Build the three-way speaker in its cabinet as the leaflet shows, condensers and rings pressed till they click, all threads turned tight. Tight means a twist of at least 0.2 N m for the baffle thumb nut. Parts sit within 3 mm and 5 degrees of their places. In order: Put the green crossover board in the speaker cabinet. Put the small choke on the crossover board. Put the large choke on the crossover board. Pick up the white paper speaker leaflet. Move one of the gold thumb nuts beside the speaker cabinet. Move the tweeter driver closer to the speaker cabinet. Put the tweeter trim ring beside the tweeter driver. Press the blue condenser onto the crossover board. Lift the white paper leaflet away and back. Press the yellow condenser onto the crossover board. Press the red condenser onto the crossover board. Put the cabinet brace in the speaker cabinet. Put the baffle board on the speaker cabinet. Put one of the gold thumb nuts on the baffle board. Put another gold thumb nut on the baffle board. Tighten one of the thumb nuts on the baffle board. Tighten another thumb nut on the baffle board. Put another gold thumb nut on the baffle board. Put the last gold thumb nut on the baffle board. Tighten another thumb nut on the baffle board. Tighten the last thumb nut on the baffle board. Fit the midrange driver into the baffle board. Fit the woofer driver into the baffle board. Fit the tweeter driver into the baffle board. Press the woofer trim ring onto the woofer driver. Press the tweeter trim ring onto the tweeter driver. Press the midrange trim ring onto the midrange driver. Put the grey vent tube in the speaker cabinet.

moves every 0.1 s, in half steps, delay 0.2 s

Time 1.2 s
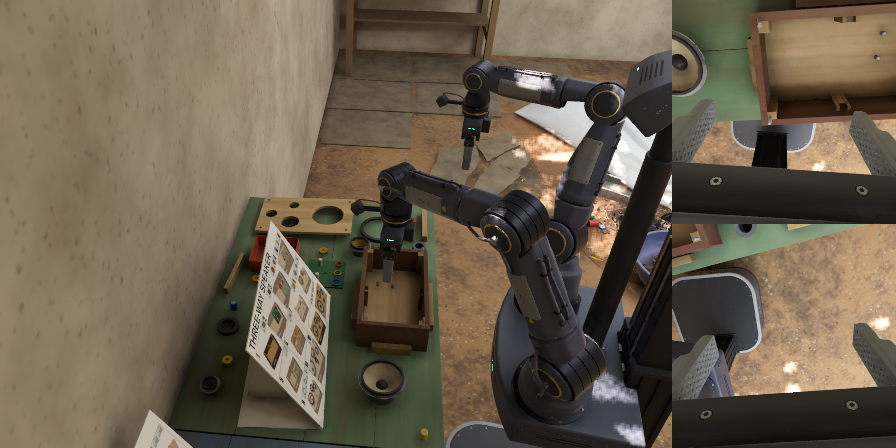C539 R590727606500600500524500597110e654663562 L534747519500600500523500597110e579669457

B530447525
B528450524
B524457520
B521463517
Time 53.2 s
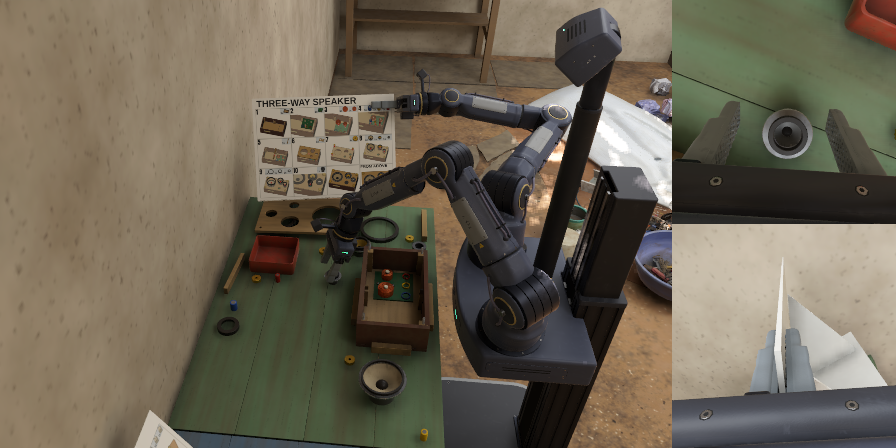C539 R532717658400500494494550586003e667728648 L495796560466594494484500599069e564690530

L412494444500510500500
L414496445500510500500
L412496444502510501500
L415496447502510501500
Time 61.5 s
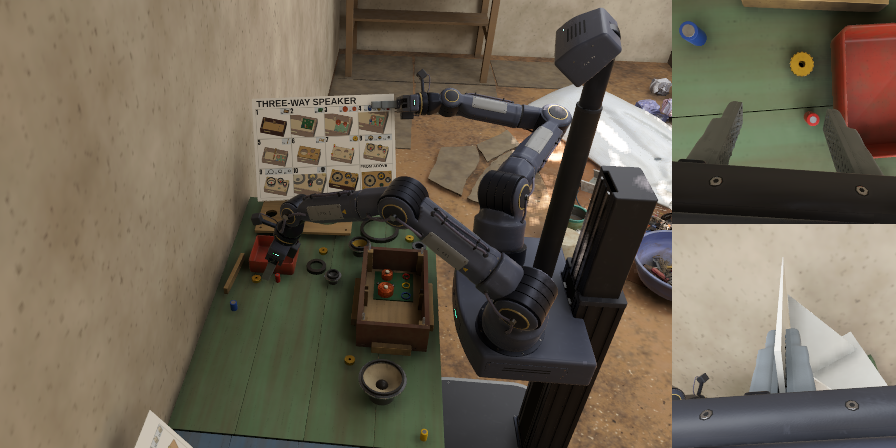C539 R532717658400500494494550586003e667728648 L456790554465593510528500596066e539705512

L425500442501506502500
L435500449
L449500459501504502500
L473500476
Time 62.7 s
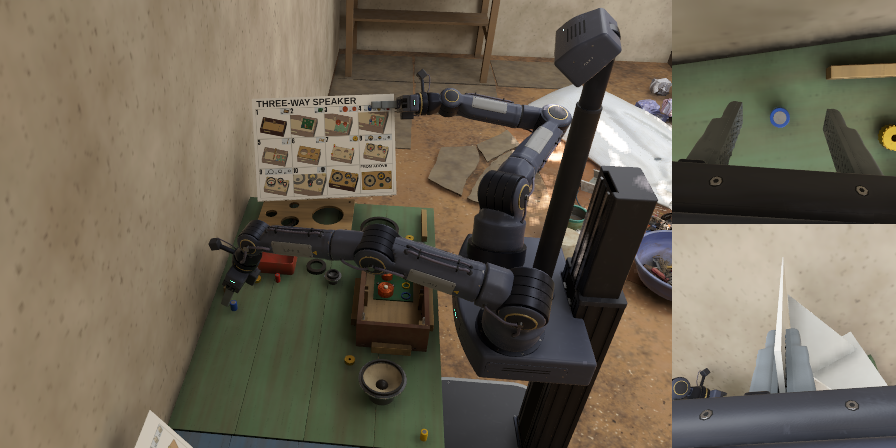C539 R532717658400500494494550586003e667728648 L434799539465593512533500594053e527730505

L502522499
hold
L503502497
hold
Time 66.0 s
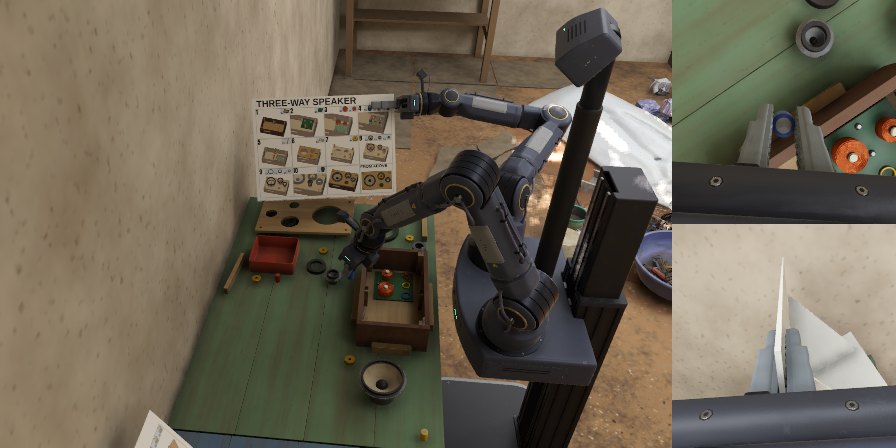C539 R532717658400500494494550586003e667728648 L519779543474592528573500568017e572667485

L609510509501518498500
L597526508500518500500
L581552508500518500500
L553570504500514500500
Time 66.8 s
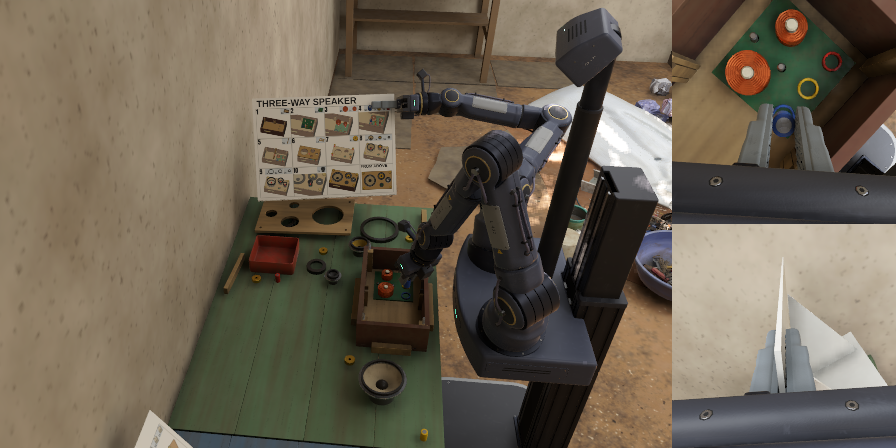C539 R532717658400500494494550586003e667728648 L552794547481593532586500550017e578668503

hold
hold
L500504500
L499508502
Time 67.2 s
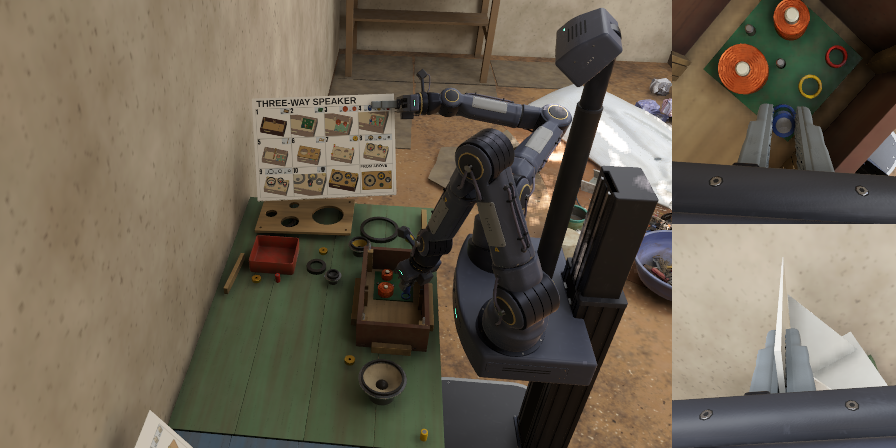C539 R532717658400500494494550586003e667728648 L552796546481593532586500550017e578668505

L500516500
L501520498
L501518496
L501512498
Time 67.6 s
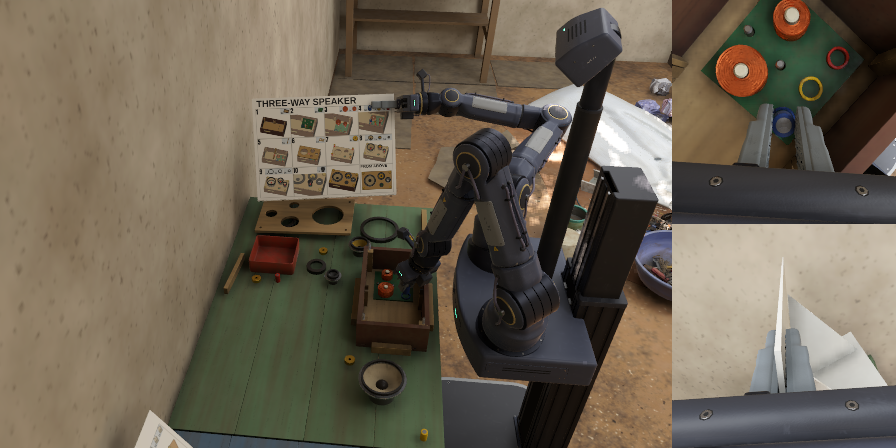C539 R532717658400500494494550586003e667728648 L552799547481593532586500551017e576670509

L502510499
hold
hold
hold
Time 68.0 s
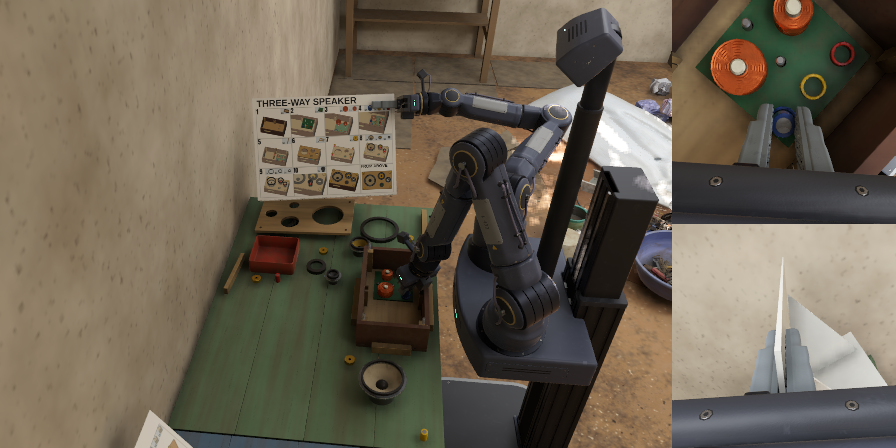C539 R532717658400500494494550586003e667728648 L552801547481593532586500551017e576671511

L500504500
L500510500
L499514502
L498520501
hold
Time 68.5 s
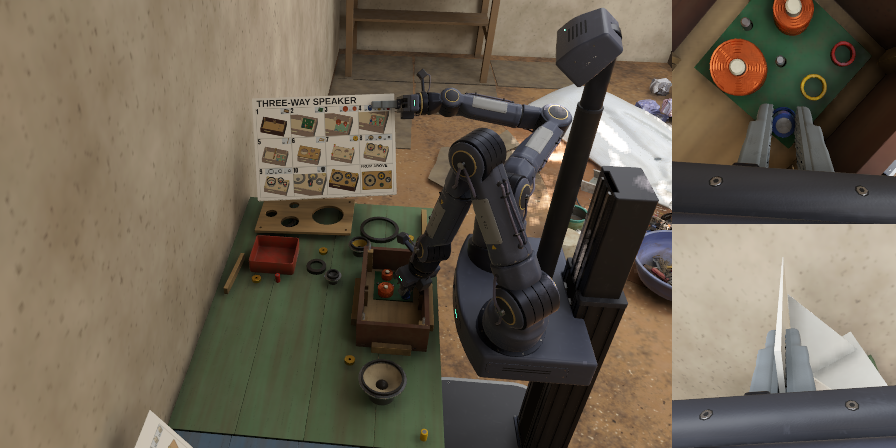C539 R532717657400500494494550587003e667728648 L552801547481593532586500551017e576671512

hold
hold
hold
L500508500
L501502498
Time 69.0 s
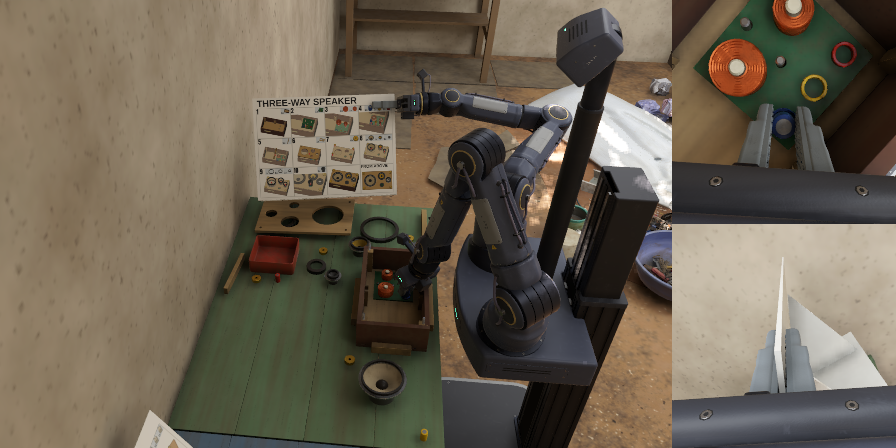C539 R532717658400500494494550586003e667728648 L552802547481593532586500551017e576672512

hold
hold
L501502498500500500513
hold
hold
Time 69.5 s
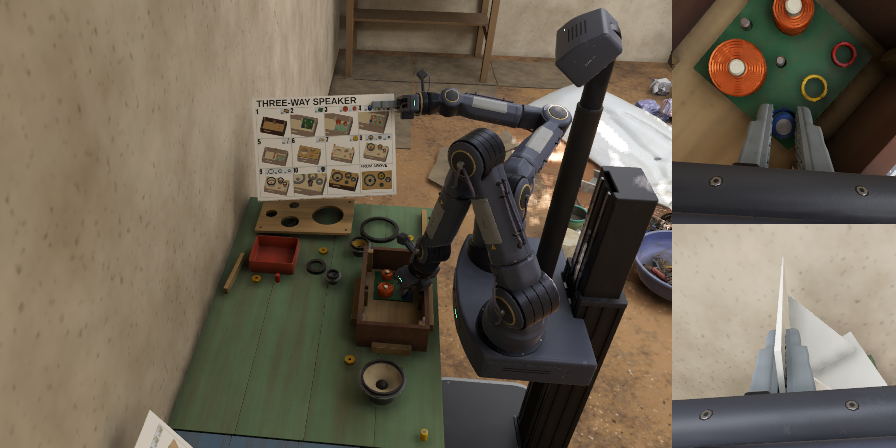C539 R532717658400500494494550586003e667728648 L552802547481593532586500551017e576672512

hold
hold
hold
R500496494499498504500 L501494498
R487496472499492504500 L499474489498496499500
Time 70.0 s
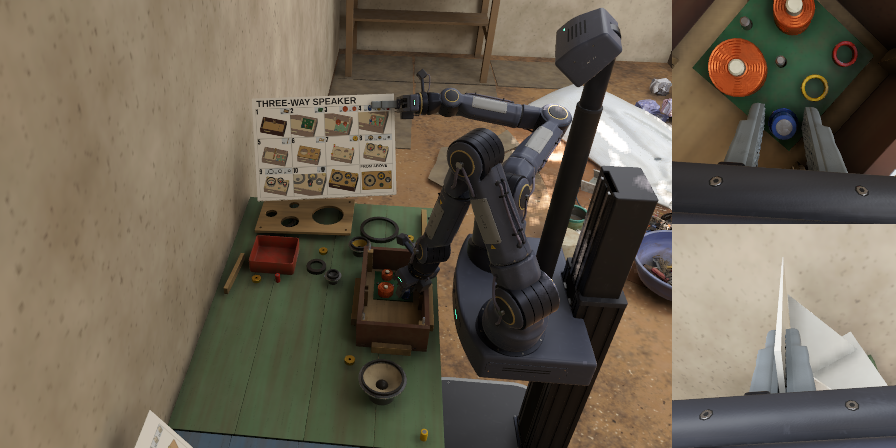C539 R532717658400500494494550586003e667728648 L552802547481593532586500551030e575672513

R472496444499484504500 L494452478495488496500
R460494420499476504500 L484440454491476493500
R454496411499472502500 L475440433490468491500
R455496409499472502500 L473444424489464489500
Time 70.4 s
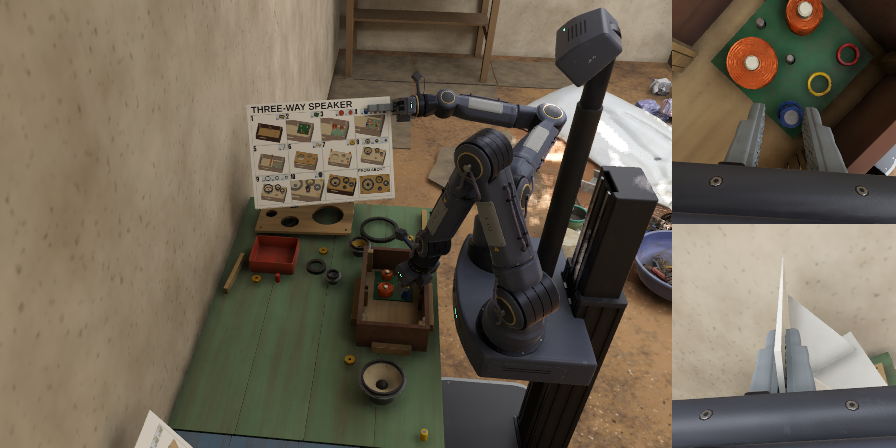C539 R526717647402499482484550585003e661729653 L550793542480594527581500559030e579666500

R453496408499472502500 L472446420487462488500e523484411
R455496409499472504500 L473446418487462486500
R455494409499472504500 L472448420489462487500
R457494409498472501500 L472448420489462487500
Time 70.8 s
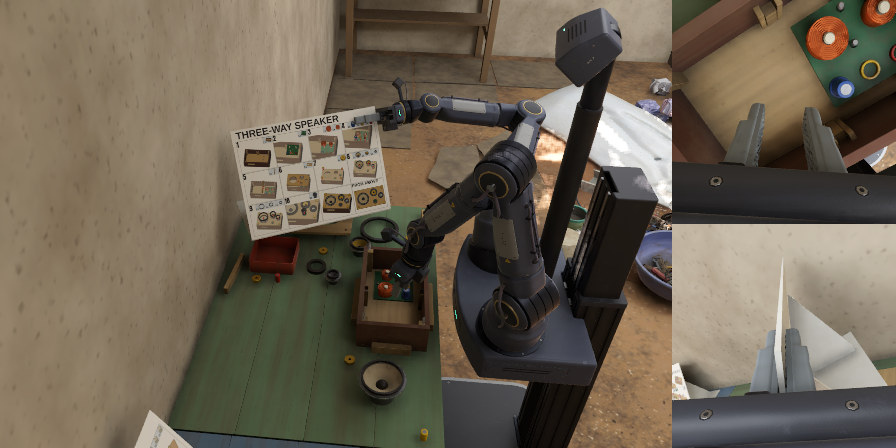C539 R516717628408500461466550580003e646729660 L544781525483598514562500578030e584662479

R457496409498472501500 L472448420490462485500
R457496409499472504500 L474448420492462483500
R457494409499472504500 L476450423494464486500
R458494412499472502500 L481456435495468488500
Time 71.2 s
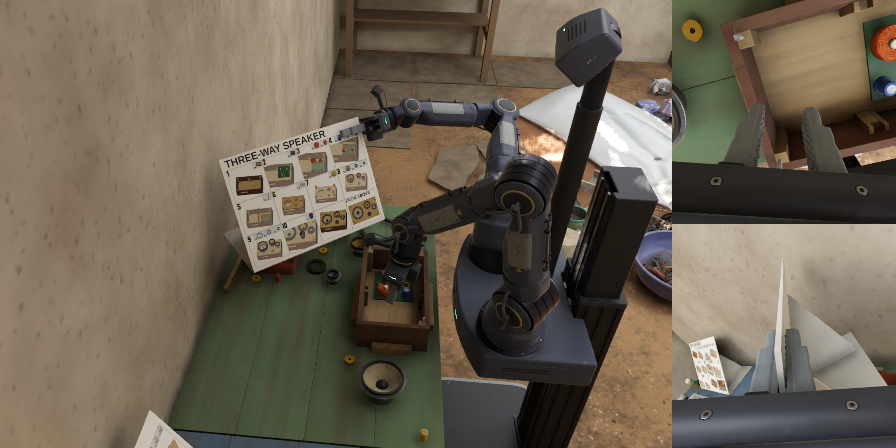C539 R505717608418500442449550571003e627731664 L538770508492600504537499593030e590662468

R457494407498472501500 L484464446497474489500
R458496412498474501500 L491482471498486493500
R458496412498472501500 L499494489
R457494414498472501500
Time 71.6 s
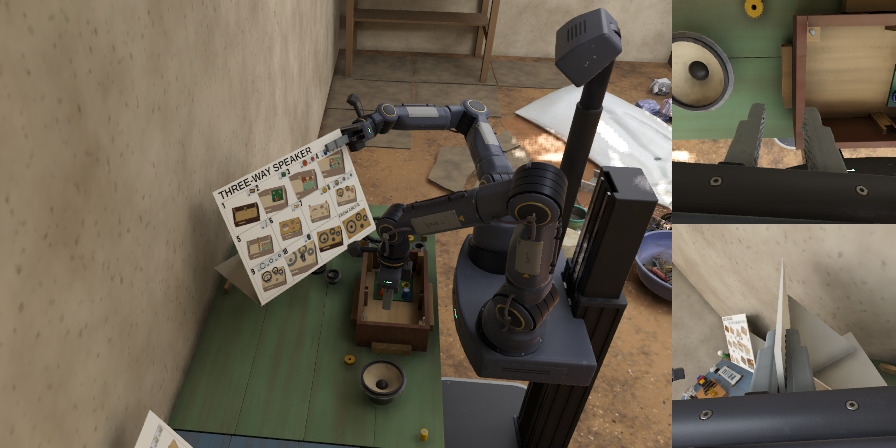C539 R495716589433500426436549558003e604732664 L534763497500600501520499598030e592662464

R458494412497472503500
R457496414497474503500
R457496414498474501500
R459494414498472501500
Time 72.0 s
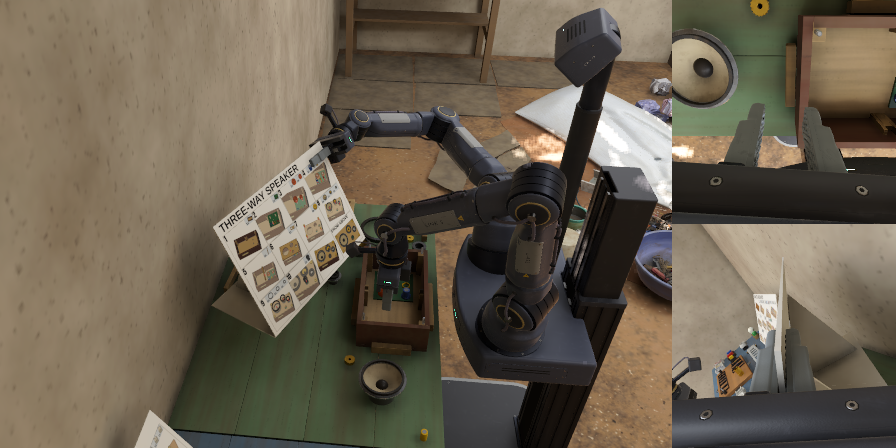C539 R485716570451500413424549543003e581735657 L534763497500600500520500598030e592662464

R459494414498474501500
R458496412496474501500e405518422
R459500416496474501500e410520413
R462516419496472501500e420524407
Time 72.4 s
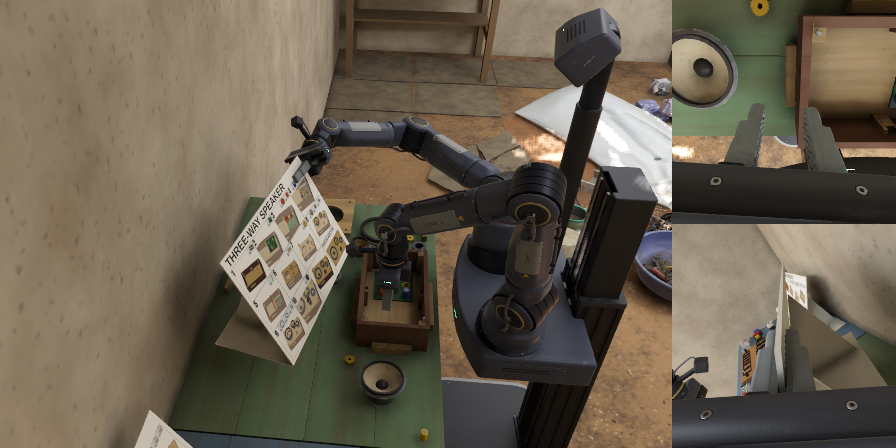C539 R476716551471501404416549526003e560736642 L534763497500600500520500598030e592663464

R466534428496474501500e429524406
R474560445496478501500e446540419
R485576465498484499500e466550441
R494590484496492499500
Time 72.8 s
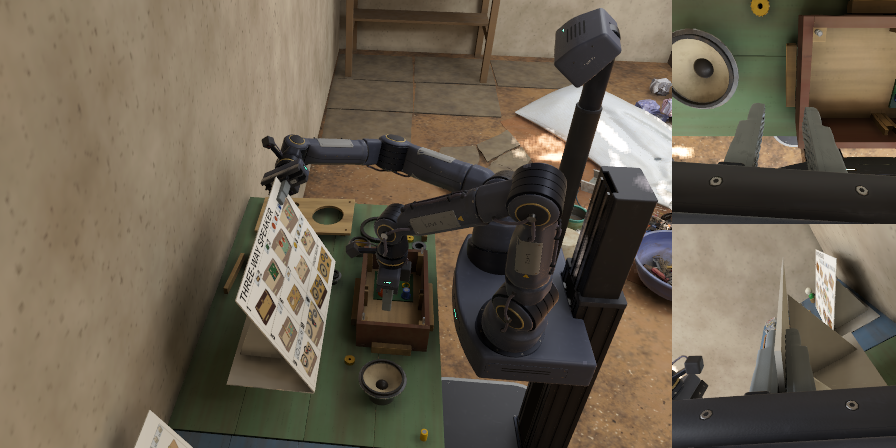C539 R468724536492501400413548507003e544741622 L534763497500600500520500598030e592662464

R500590494
R502574501497502497500
R504560501
R504538501
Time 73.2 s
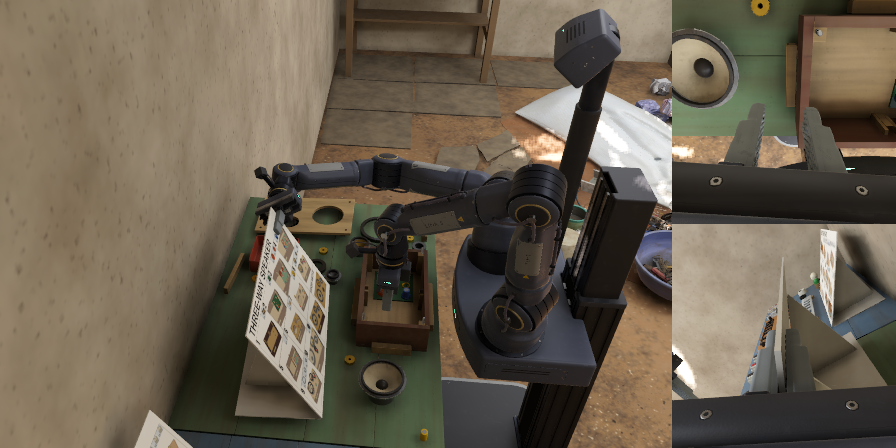C539 R467743533495500400413549504003e543752619 L534763497500600500520500598030e592663464

R502522499496498499500
hold
hold
R504498501
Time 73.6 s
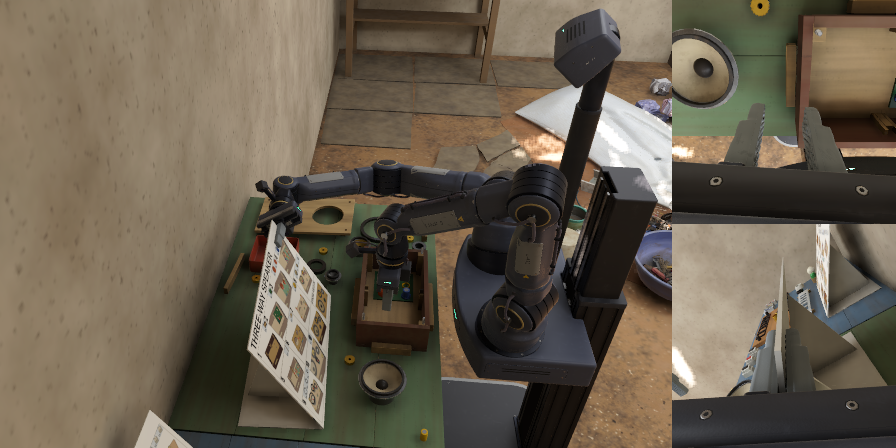C539 R467750533496499400413550504003e543756619 L534763497500600500520500598030e592663464

hold
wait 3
L501498502
hold
L502500501
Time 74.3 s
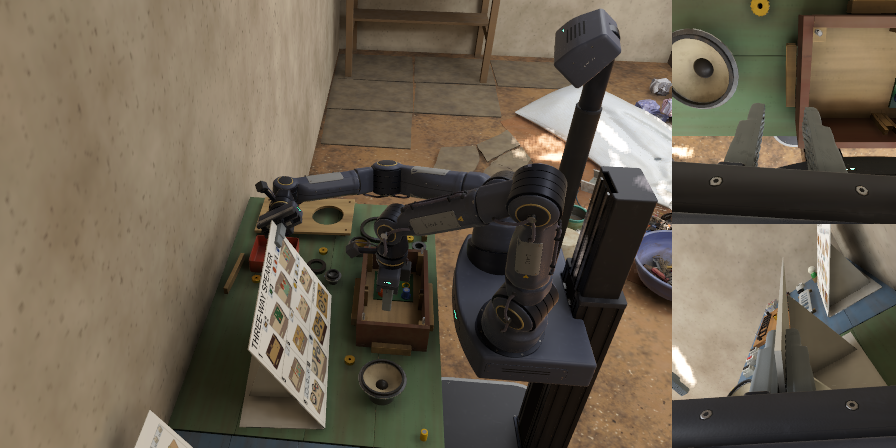C539 R467750533496499400413550503003e543756619 L534763497500600500520500598030e592663464

hold
hold
R502498499502500501527
hold
hold
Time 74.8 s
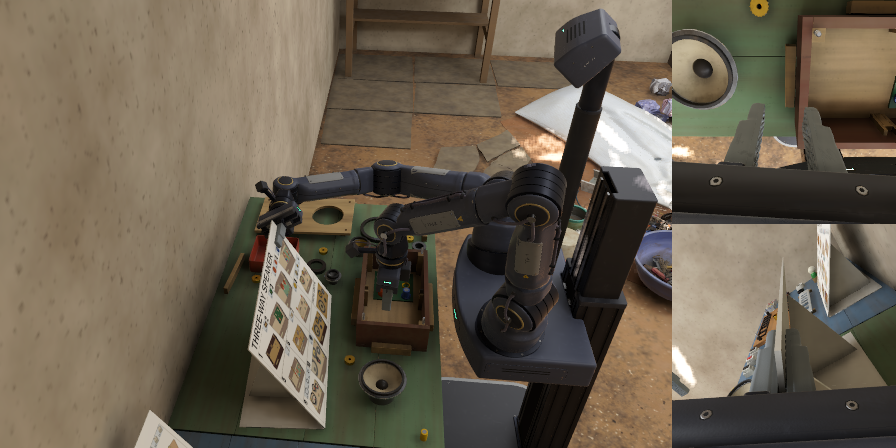C539 R467750533496500400413550504003e543756619 L534763497500600500520500598030e592663464

hold
R502498501
hold
R503498513 L506504487
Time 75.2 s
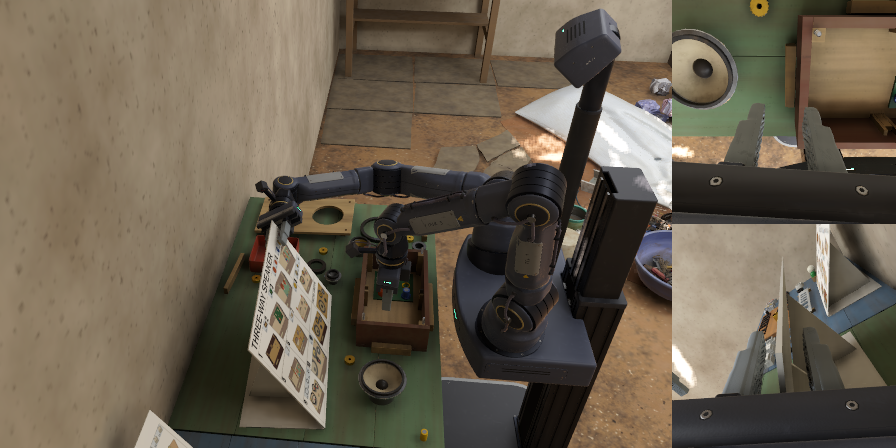C539 R467750533496500400413550504030e543756619 L534763497500600500520500598030e592663464

R504498536 L513516462
R504498559 L521530439
R505498572 L525538424
R506498576 L527540416
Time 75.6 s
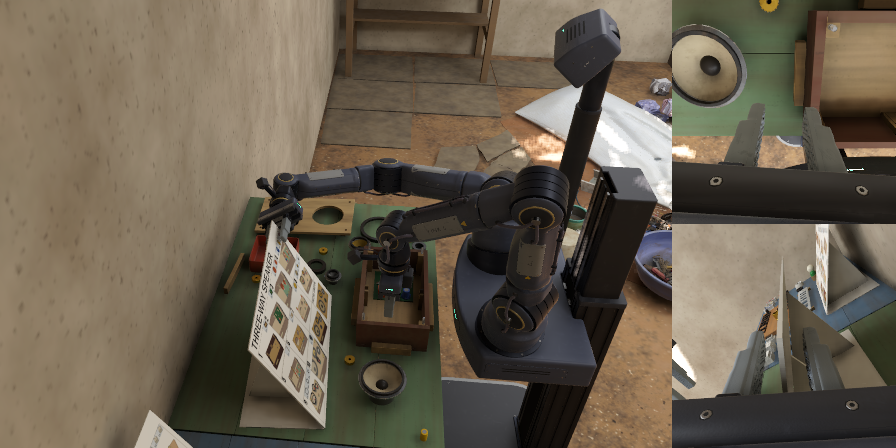C539 R467750541495500400413550504030e545755622 L536767490500600500520500598030e594663461

R506498576 L528540412
R516500554503500497500e518502526 L528540412
R531504515510502488500 L528542414
R542510491518502478500 L528542414
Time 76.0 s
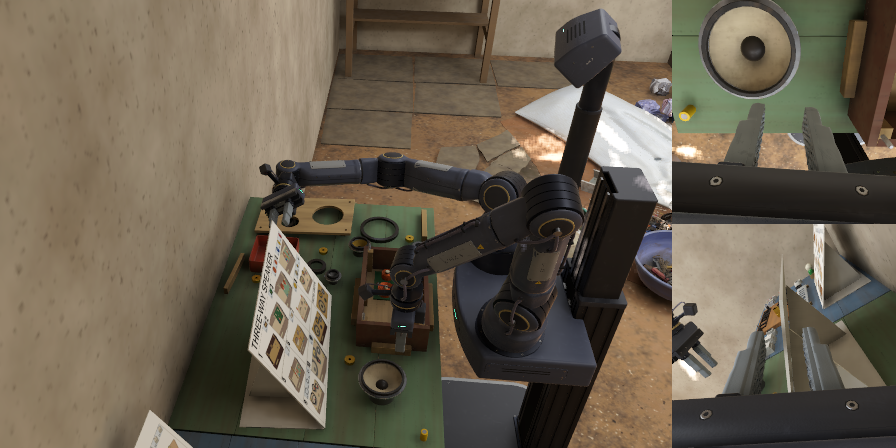C539 R469750556495501400414551505030e549755628 L542776471500600501520499598030e598664456

R541514486528504473500 L528540414
R540514490539502471500 L528542412
R539516492545500473500 L528542412
R539516492550498476500 L524538420
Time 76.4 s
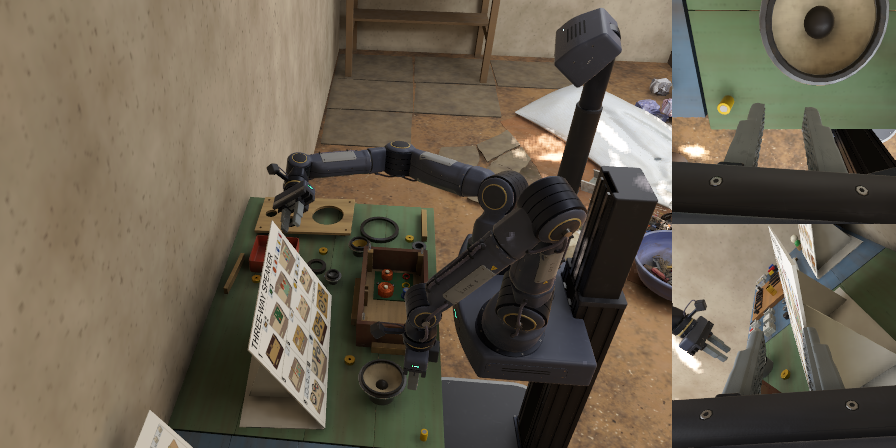C539 R477753554495522403425563518030e554746636 L547785453500600501520499598030e595664455

R539518494555494480500 L521532433
R540516497556492486500e493416471 L516520457
R542516497560488492500e490420460 L508508477
R541516501563484497500
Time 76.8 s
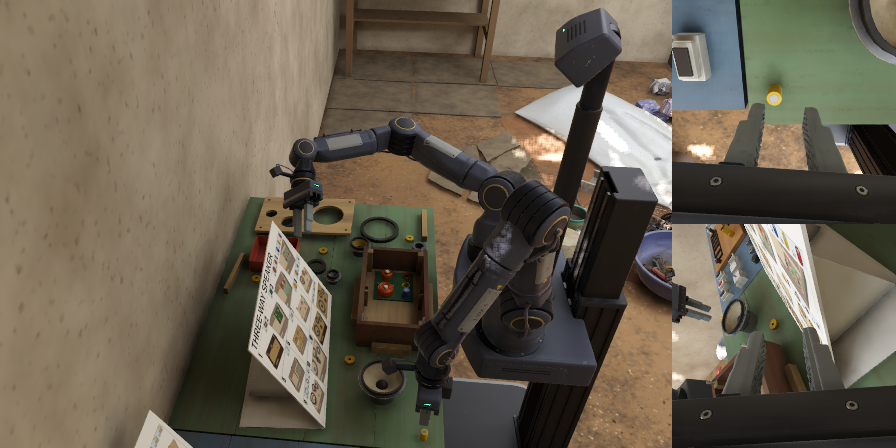C539 R485757552504558419434562541030e554726634 L552792439500600501520499598030e588666454

R539514502562482502500
R539512502564478509500
R536512504565474514500
R534510505563470519500
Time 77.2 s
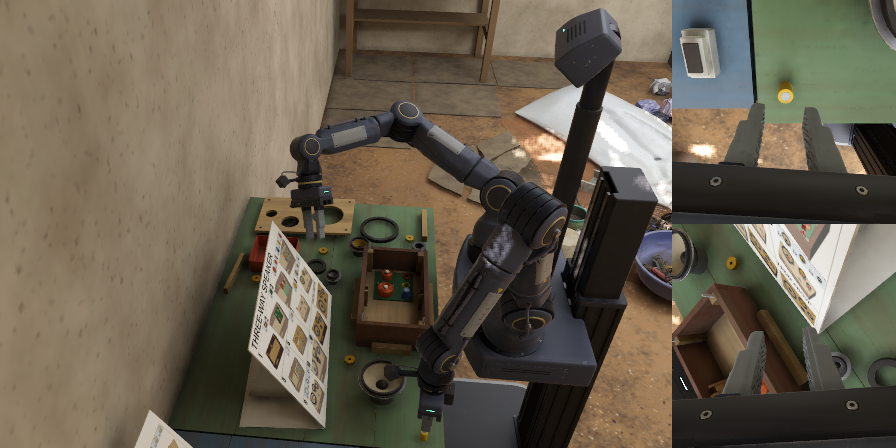C539 R494760553511589455426538556030e553709622 L552792438500600500520500598030e588666454

R534508505561466525500e505446445
R526502505548472522500e505462460
R512500503522488510500
hold
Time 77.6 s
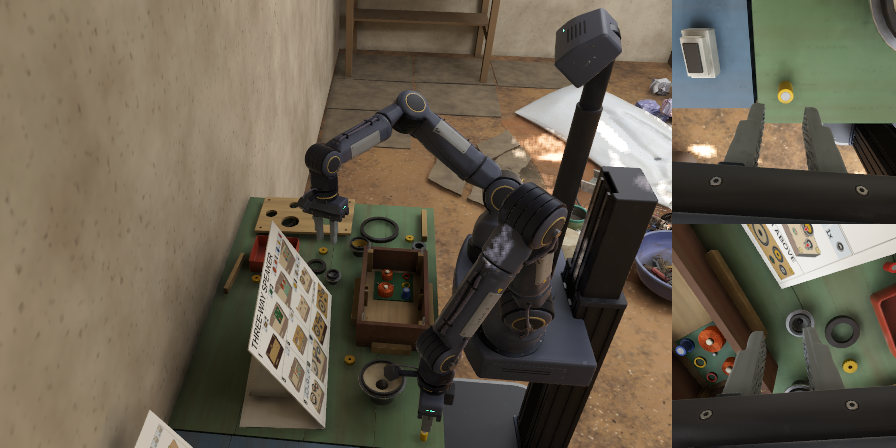C539 R500762554501600498412502547030e554698612 L552792438500600500520500598030e588666454

hold
hold
hold
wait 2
R503500503
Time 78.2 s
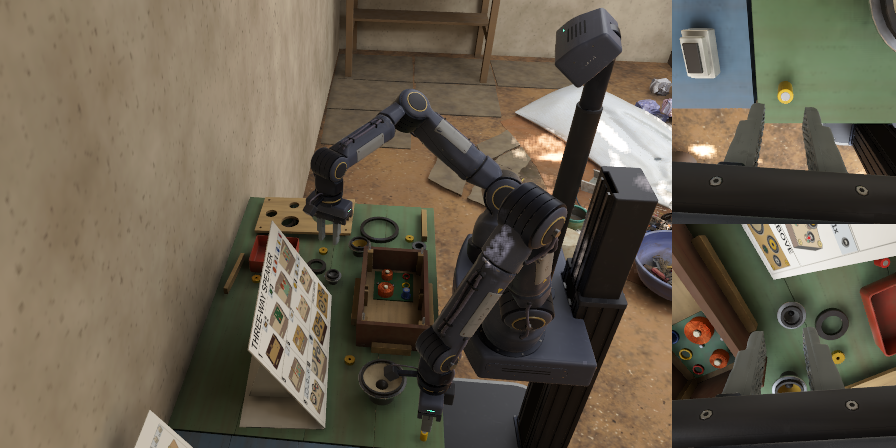C539 R500762554500600500411500546030e554697611 L552792438500600500520500598030e588666454

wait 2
R502498501
L501502502
L501524502
L501544504
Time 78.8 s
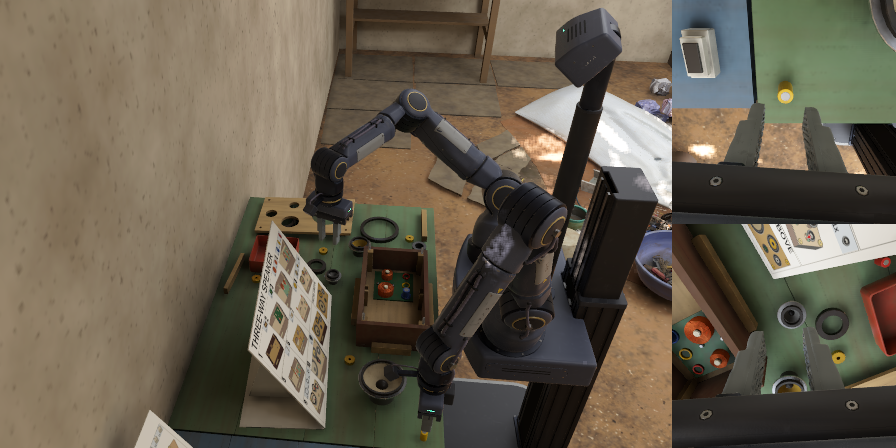C539 R500762554500600500411500546030e554697611 L552793438500600500520500598030e588666454

L501552502
L502548501
L504534501
L501520502
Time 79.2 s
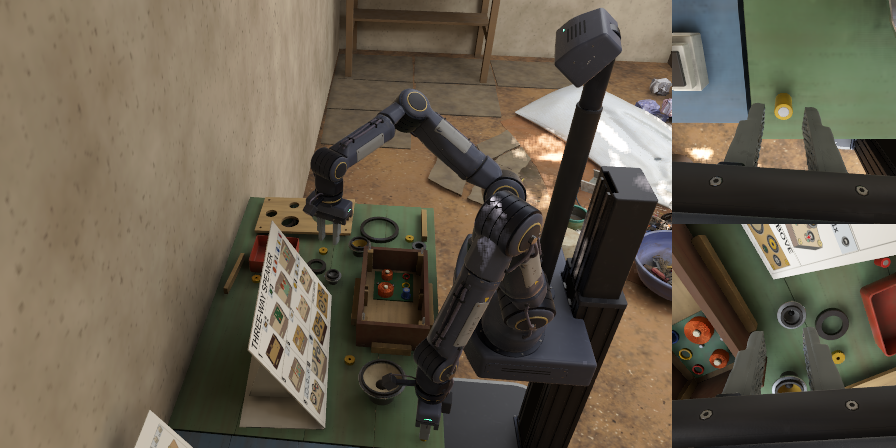C539 R500762554500600500411500546030e554697611 L552803438500600500520500598030e575671452

hold
L502502501
hold
hold
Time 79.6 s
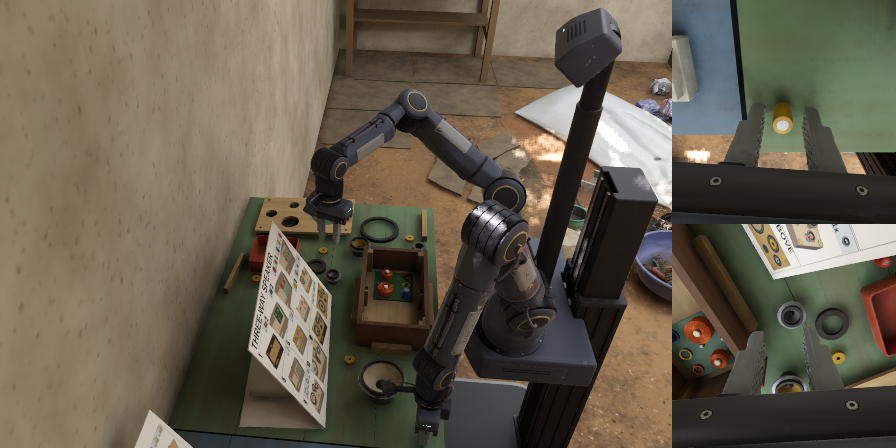C539 R500762554500600500411500546030e554697611 L552806438500600500520500598030e572673451

L502498501500500500470
hold
hold
hold
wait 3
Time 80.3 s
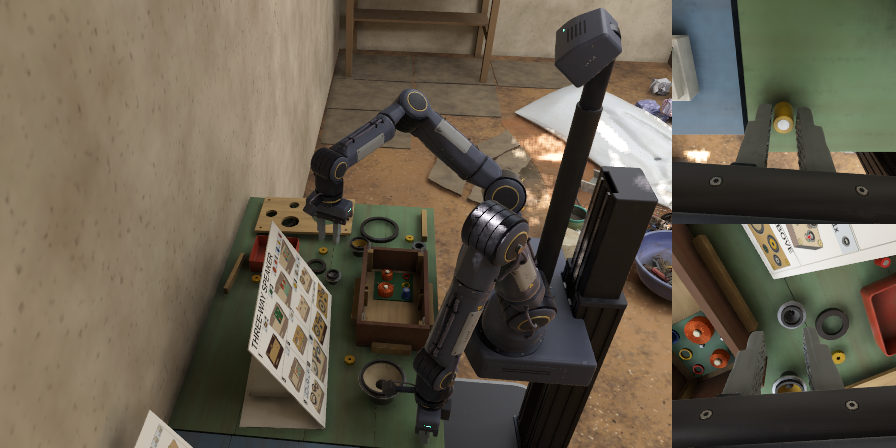C539 R500762554500600500411500546030e554697611 L552806438500600500520500598015e572673451

hold
L502494501
L501466502
L502436507
L503420528
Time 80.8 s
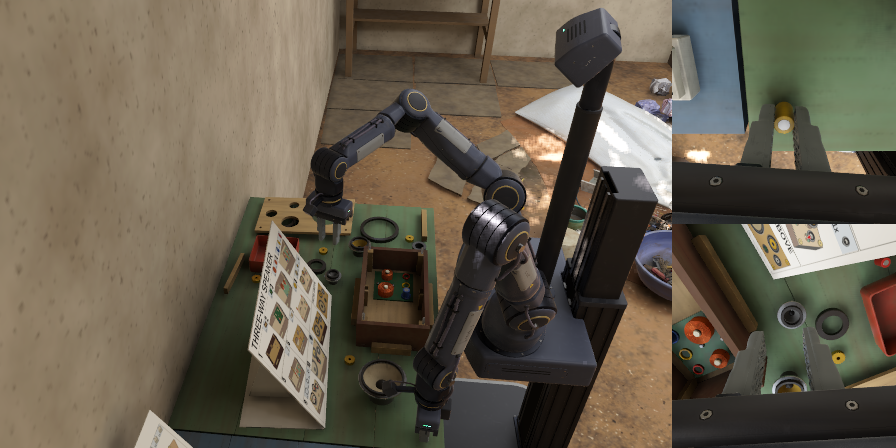C539 R500762554500600500411500546030e554697611 L552803438500600500520500598014e575671452

L502422552
L503436578498502499500
L505458595
L505470603
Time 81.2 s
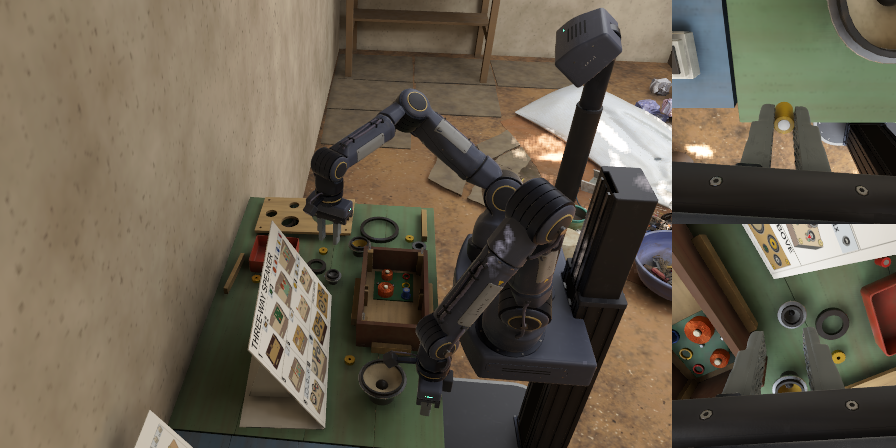C539 R500762554500600500411500546030e554697611 L552787449499600500520500598014e596664455

L504474607502502499500
L504478607
L504478607
L505478609502502501500
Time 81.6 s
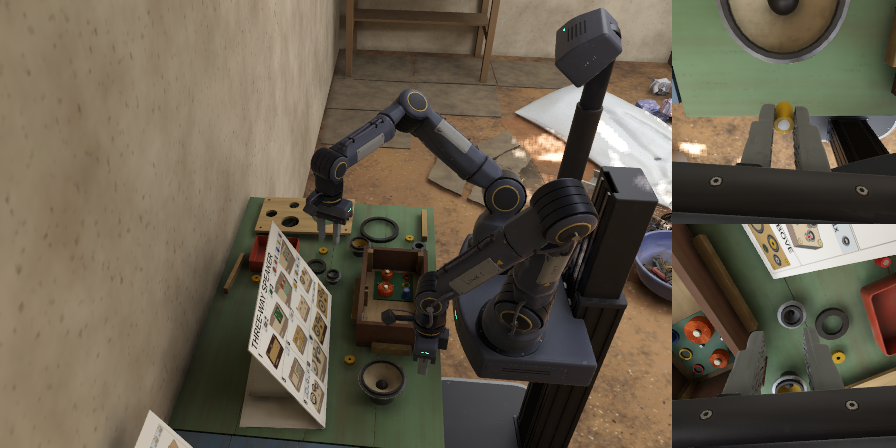C539 R500762554500600500411500546030e554697611 L552782471500600500521500598014e601664454

L506478607
L505478609
L505478609
L503478609e476492558
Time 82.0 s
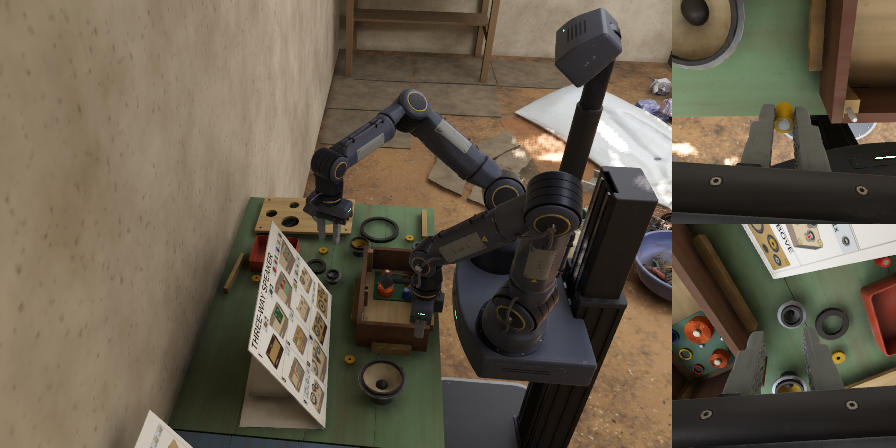C539 R500762554500600500411500546030e554697611 L553777494500600499522501598014e596662460

L504478607502502501500
L503478609
L504478607502502499500
L504478607
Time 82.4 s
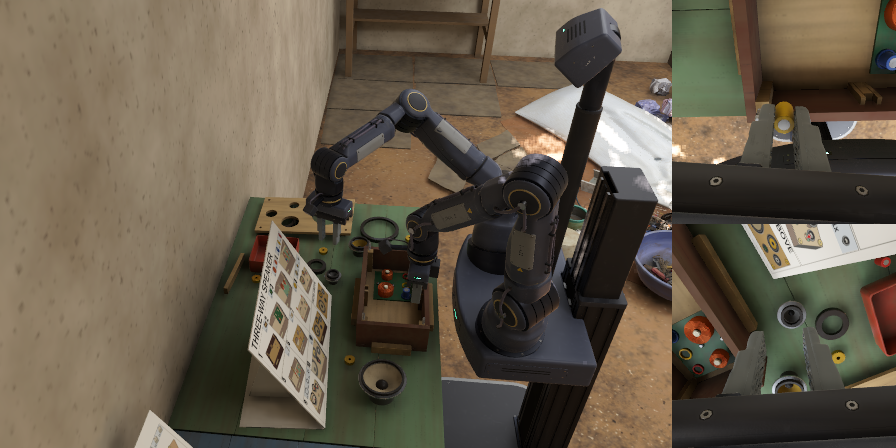C539 R500762554500600500411500546030e554698611 L553772517499600499523501597014e591661473

L503480609
L504490605502502501500
L505502603
L504536584
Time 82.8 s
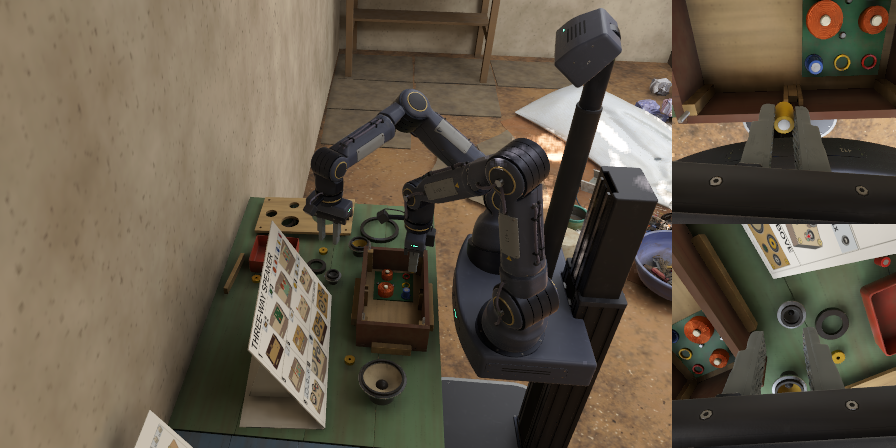C539 R500762554500600500411500546030e554698611 L554768541500600500524500597014e587662488

L501570563
L501594535
L501600511502502501500
L501588498
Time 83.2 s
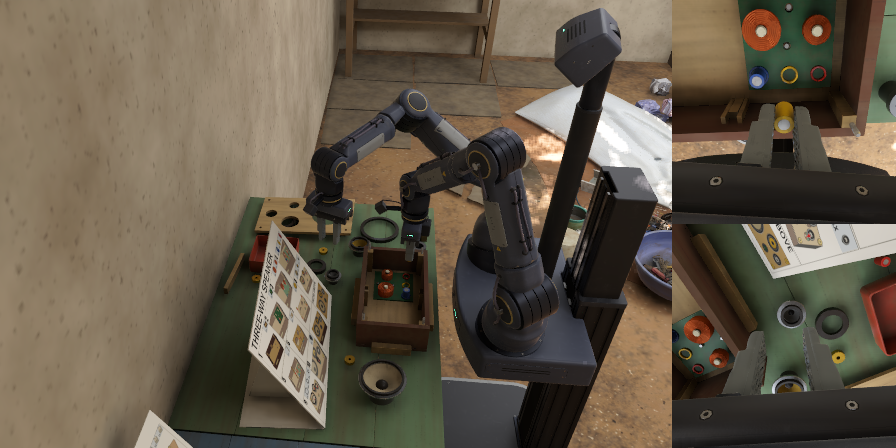C539 R500762554500600500411500546030e554698611 L554782555500600500524500597014e581668507

L501572496
L501540496
hold
hold
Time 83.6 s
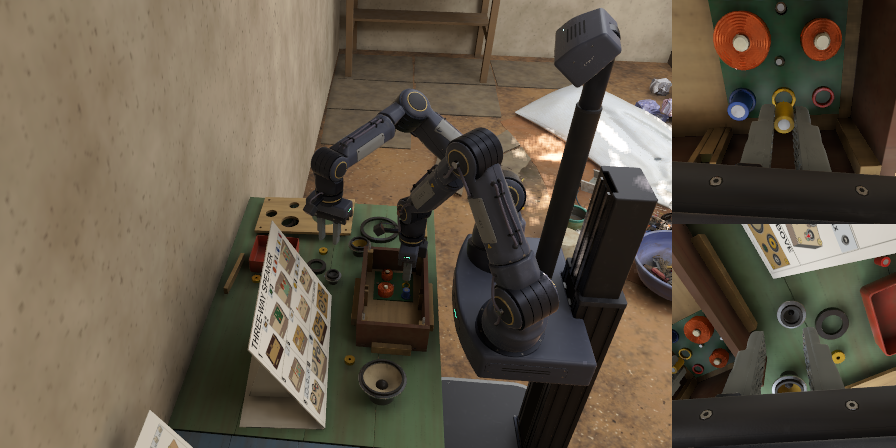C539 R500762554500600500411500546030e554697611 L554797555500600501525500597014e575674516

L502498499
L502502499
L502514501
L500522500
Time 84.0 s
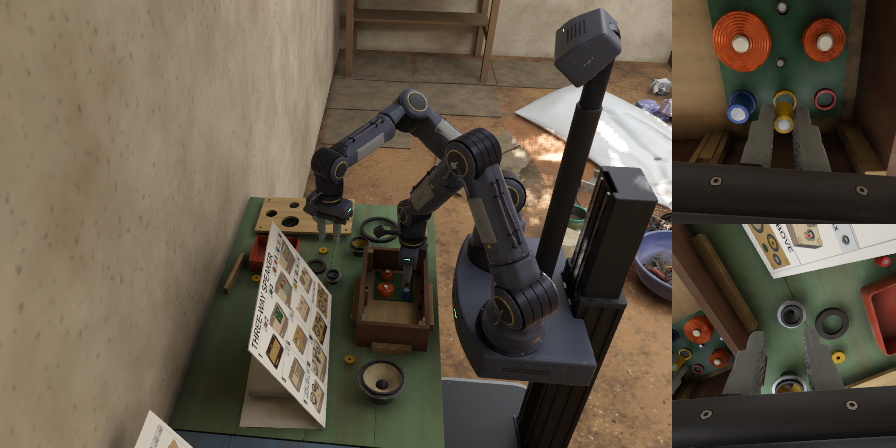C539 R500762554500600500411500546030e554697611 L554797555500600501525499597014e575674516

L500518500
L502508499
L502506499
L502510499
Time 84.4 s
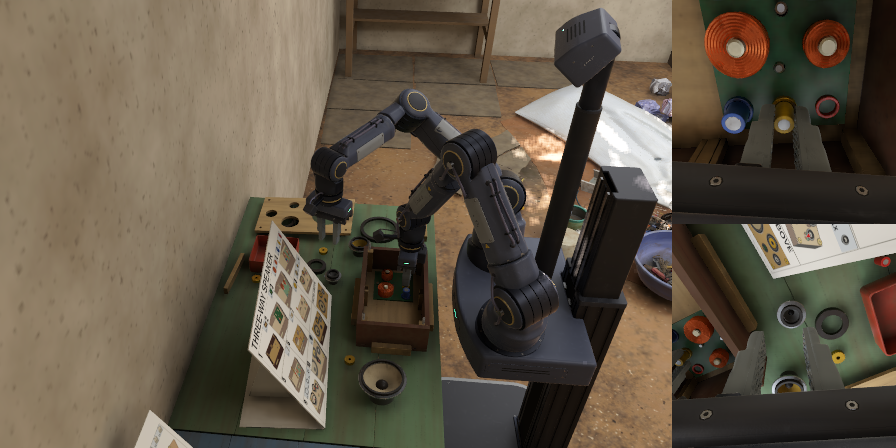C539 R500762554500600500411500546030e554697611 L554801555500600501525499597014e574676519

hold
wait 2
L501508498
L501512498
L501518498
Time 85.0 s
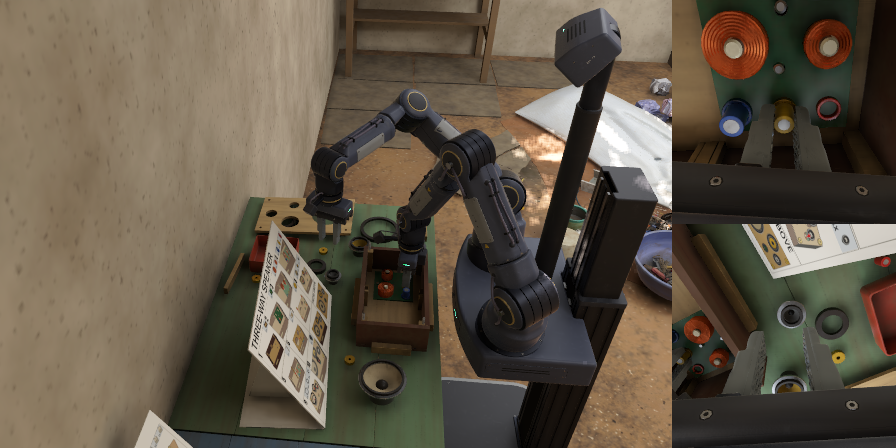C539 R500762554500600500411500546030e554697611 L554802555500600501525499597014e573676519

L501520498
L501522498
hold
hold
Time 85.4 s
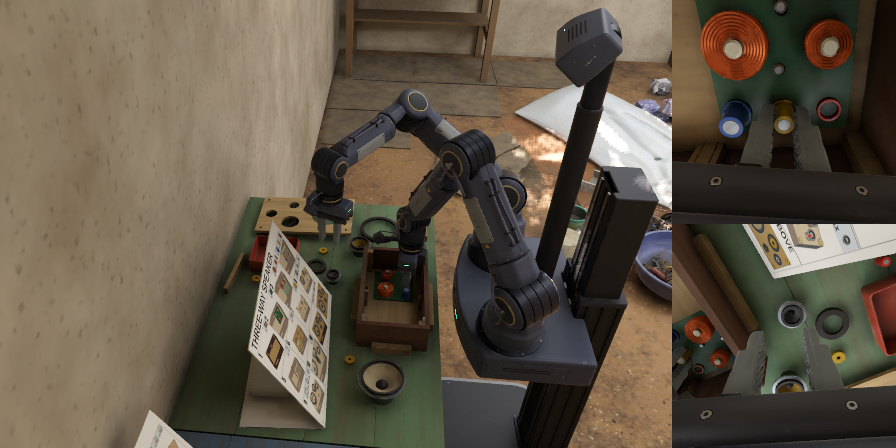C539 R500762554500600500411500546030e554698611 L554803555499600501525499597015e573677520

L502516499
L502510499
L502504499
L502502499
hold
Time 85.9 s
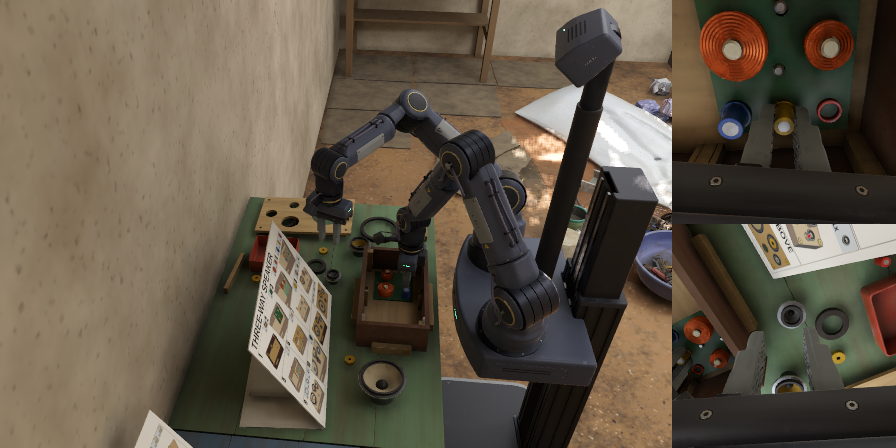C539 R500763554500600500411500546030e554698611 L554803555499600501525499597014e573677520

hold
hold
L502502499500500500510
L502502499500500500509
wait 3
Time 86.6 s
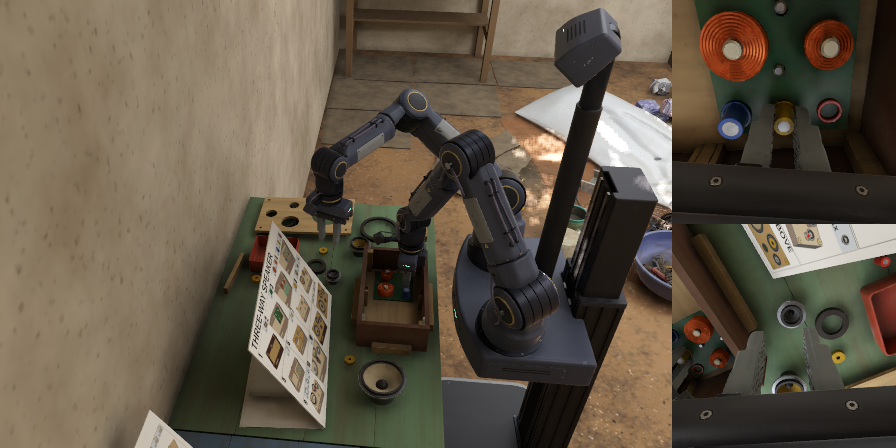C539 R500762554500600500411500546030e554697611 L554803555499600501525500597014e573677520

hold
R489498509500498500500 L501482496
R463498529500494500500 L498450493
R439500548500488500500 L492428477
